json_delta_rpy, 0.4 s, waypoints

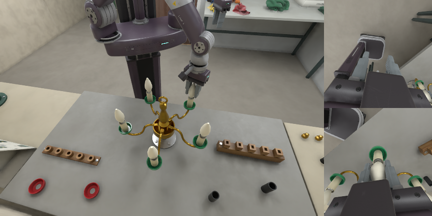R 421 110 202, 1 -4 -100, 81 59 -1, 33. L 73 413 329, 0 0 -100, 100 -5 0, 42. Base. Camera 846 -160 670, -62 18 -76, 31 95 -3

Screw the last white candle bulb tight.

{"right": {"position": {"x": 0.3, "y": -0.5, "z": 0.9}, "rotation": {"roll": 1.2, "pitch": -1.1, "yaw": -52.4}, "grip": 0.29}, "left": {"position": {"x": -0.3, "y": -0.3, "z": 0.1}, "rotation": {"roll": 0.1, "pitch": 0.0, "yaw": 0.0}}, "base": {"forward": -0.4, "left": -0.2, "turn_left": 0.0}}
